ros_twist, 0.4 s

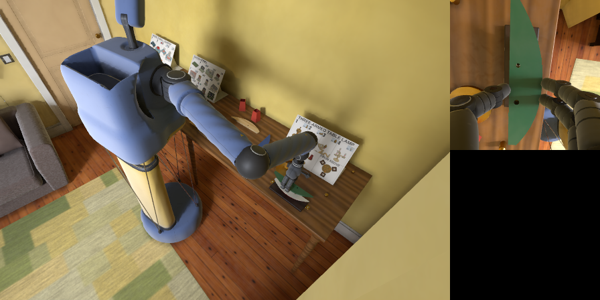R 271 -878 931, -3 0 -100, -99 17 3, 50, tips 0 -36 176, 15 36 178, -15 36 178. Base. Camera -588 -1023 2082, 55 39 -74, 58 -82 0

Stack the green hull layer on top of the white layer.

twist: {linear: {x: 0.001, y: 0.000, z: -0.093}, angular: {x: 0.00, y: 0.00, z: 0.00}}
gripper: {position: 0.037}
thumb: {thumb_x: 0.000, thumb_y: -0.040, thumb_z: 0.010}
index: {index_x: 0.000, index_y: 0.032, index_z: 0.007}
middle: {middle_x: 0.000, middle_y: 0.029, middle_z: 0.007}
cmd_vel: {linear: {x: 0.000, y: 0.000}, angular: {z: 0.000}}
